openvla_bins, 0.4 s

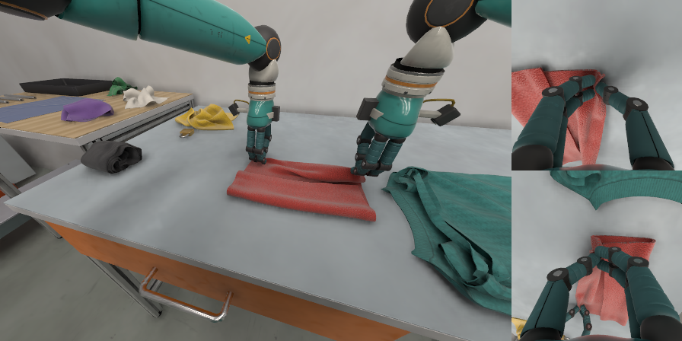R 214 -8 346, 1 72 69, -17 68 -71, 0, tips 0 -4 145, 12 6 145, -12 7 146. L 15 -39 460, 1 82 57, 43 -52 74, 0, tips 0 7 146, 12 -10 147, -12 -10 147. Base. Head 14 35. Camera 410, 0 -81 -58

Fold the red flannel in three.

128 128 128 128 128 128 0 128 128 128 128 128 128 128 128 128 124 122 120 128 127 128 0 128 128 128 128 128 128 128 128 128 128 128 128 128 128
